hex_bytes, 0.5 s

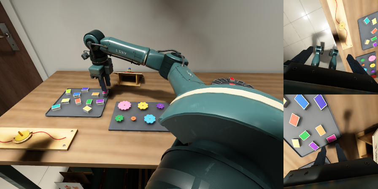R -168 331 507, 2 100 5, 27 -6 96, 31. L -352 167 164, 0 100 0, 59 0 81, 110. Base. Head -54 37. Camera 392, 0 60 80, 100 0 0

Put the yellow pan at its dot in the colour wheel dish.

D384DA7E5889814483B76800800800800800800000800800800800800
